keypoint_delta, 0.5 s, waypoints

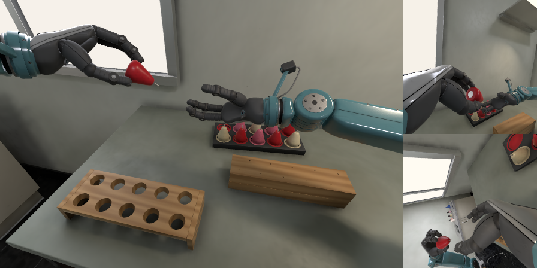R -4 189 366, -91 -40 -14, -41 75 53, 66, tips 15 6 125, 22 87 126, 4 87 125. L -130 120 344, 85 53 1, -24 40 -88, 33, tips 15 -22 124, 24 -70 125, 6 -71 125. Base. Head -16 38. Camera 440, 0 61 79, 100 0 0

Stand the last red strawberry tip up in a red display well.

R440489467519468531505476525t500500500i500500500m500500500 L500500500503494513496506487t501485497i498507498m500507498 B500500500 E499499
